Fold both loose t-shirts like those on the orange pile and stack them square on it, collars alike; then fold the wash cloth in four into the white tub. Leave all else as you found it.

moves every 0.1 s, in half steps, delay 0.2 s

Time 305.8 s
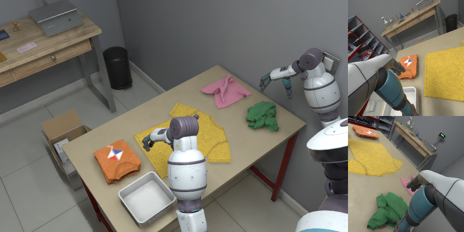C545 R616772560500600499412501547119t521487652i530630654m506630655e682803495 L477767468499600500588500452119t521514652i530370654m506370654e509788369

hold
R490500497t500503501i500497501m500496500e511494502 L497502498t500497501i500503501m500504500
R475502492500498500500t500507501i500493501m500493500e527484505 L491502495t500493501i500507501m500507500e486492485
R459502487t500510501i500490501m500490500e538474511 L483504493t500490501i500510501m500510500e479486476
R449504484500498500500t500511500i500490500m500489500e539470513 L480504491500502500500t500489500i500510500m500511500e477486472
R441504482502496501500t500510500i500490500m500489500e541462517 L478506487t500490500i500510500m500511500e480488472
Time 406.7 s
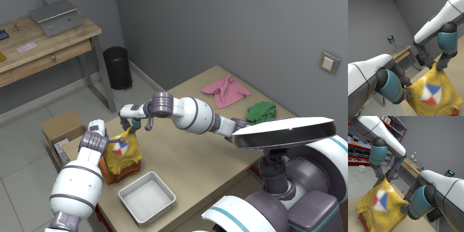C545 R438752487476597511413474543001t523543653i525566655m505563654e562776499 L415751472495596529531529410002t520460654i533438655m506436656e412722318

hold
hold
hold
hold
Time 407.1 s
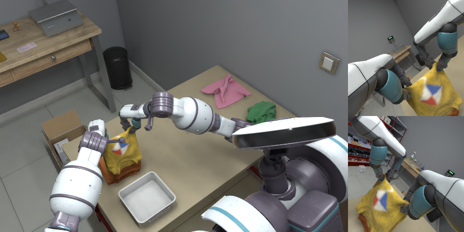C545 R438752487476597511413474543001t523543653i525566655m505563654e562776499 L415751472495596529531529410002t520460654i533438655m506436656e412722318

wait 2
R502510497 L503510495
R505520491 L505520491498500499500
R506528490498500499500 L504528489
R506530490t501522493i504482494m501493497 L503530490498500499500
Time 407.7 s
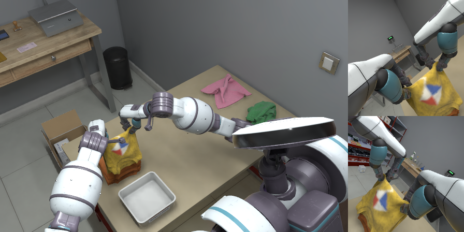C545 R439754487477597511413474543001t523543653i525566655m505563654e563777498 L416753471495596529532529409002t520460654i533438655m506436656e413723318

R505534491499500497500t500515495i504486495m501495498 L503536490
R503538495498500496500t499514496i503487496 L503536495498500499500
R501538498497500498500t498516496i500488496 L501536498497500498500
R499536502497500498500t499519495i500488496m500494498 L499538502497500498500
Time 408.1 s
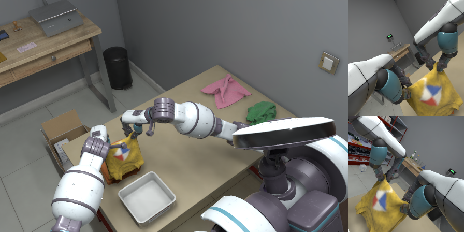C545 R440760485478597510413475543003t524540654i529564655m506562654e565781497 L417759469496596528532528409002t520460654i533438655m506436656e413725316

R494534510497500498500t499522493i499486494m500494497 L492536509497500498500
R489532519497500498500t499525492i499484494m501492497 L485532517495500497500
R481532528495500497500t499522493i499485494m501494497 L479530527495500497500
R477530535495500497500t499524492i500482493m501493496 L476530532495500497500e494504538
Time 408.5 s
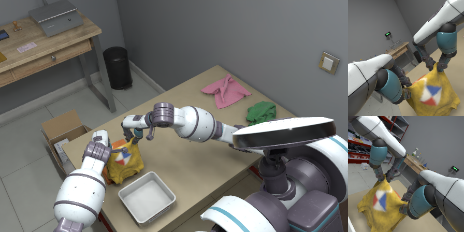C545 R439768486479597508413478544002t524541654i529565656m505562655e567784495 L416767471497597525532525409002t519460654i533439655m506436656e413727318

R475528539497500498500t500527491i499481493m501492496 L473530535
R475528539497500498500t500530489i498481492m501491495 L472528537497500498500
R475528534495500497500t500533488i497479491m501490495e495492504 L475530534495500497500
R476528532495500497500 L477528531495500497500
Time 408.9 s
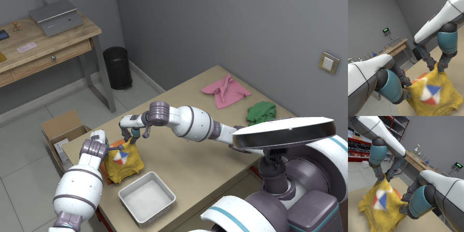C545 R434775494482598504412482545001t525541654i531564655m506561655e566784495 L410774478500598522533520408002t519460654i533439655m506436656e412729327

R479528532495500497500 L478530529495500497500
R480530530495500497500 L478530529493500496500
R480530530493500496500 L478530529493498496500
R479532532493500496500 L477530528495498497500
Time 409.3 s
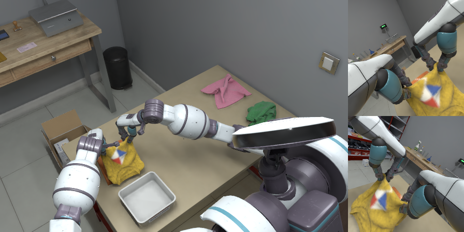C545 R429781500485599500412486545001t525541654i530564655m506561655e564782495 L406780484503598517533515407002t519460654i533439655m506436656e411731335

R479530532493500496500 L478530529495500497500e500504539
R480530530493500496500 L478530529493500496500
R480528530495500497500 L478528529493500496500
R482530531495500497500 L479534527493500496500
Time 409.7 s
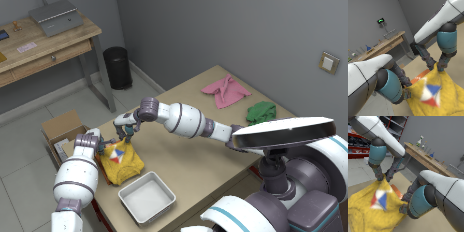C545 R425787506488599495412492546001t525541654i530564655m506561655e561781494 L402786491506599513533510406002t519460654i533439655m506436656e412733344

R482530531493500496500 L479532527493500496500
R482532531493500496500 L478530529493500496500
R480532530493500496500 L477530528493500496500
R480532530491500495500 L478532529493500496500
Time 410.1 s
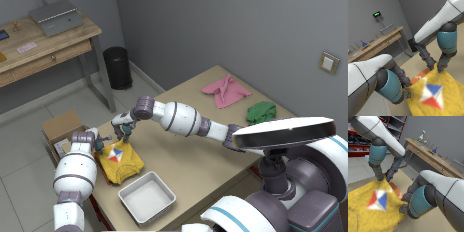C545 R422793511491599490411496546001t525541654i530564655m506561655e557779493 L399792495509599508534504406002t519460654i533439655m506436656e413735353

R480530530491500495500 L479532527491500495500
R482532531493500496500 L479532527491500495500e509504552
R481530528493500496500 L480530526493500496500e509502547
R484528528494500494500 L481528524493500496500
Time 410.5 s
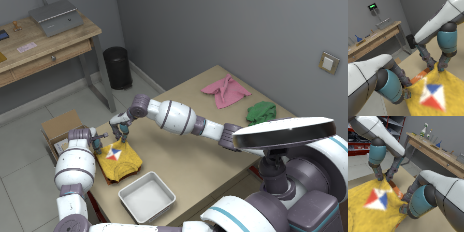C545 R417800517495599484411503546001t525541655i530564655m506560655e552776492 L394800502514599501533496406001t519460654i533439655m506436656e415737364

R486522524493500496500 L483524520493500496500
R488522521495500497500 L484524519495500497500
R491522520497502498500 L487520518497500498500
R491516516497502498500 L489516515497500498500
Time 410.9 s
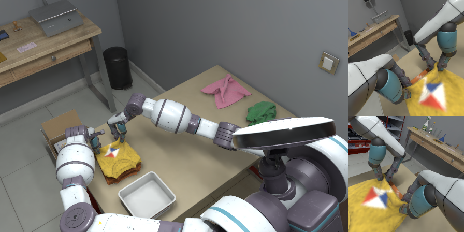C545 R415805521498598479411508545001t525541655i530563655m506560655e546772491 L391805506517598497533491406002t519460654i533439655m506436656e417739373

R495510509 L493510508
hold
R501504503 L498502499499500502500
hold
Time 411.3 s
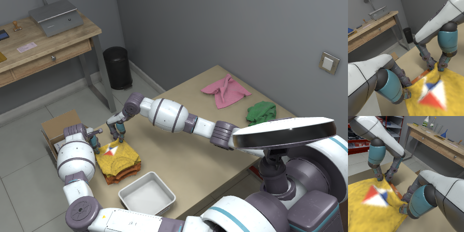C545 R413808524499597477412510546001t525541655i530563655m506560655e544771490 L390807508519598495533489406002t520460654i533439655m506436656e419740377

hold
R495504509i498479491 L496502507t505469489i496518492m500512494
R492502514t499522492i499492497m500500498 L492502514t504479493i497509496m500503496
R487502518t497503497i499509500m499512500 L489502519t502498498i499489501m500490498
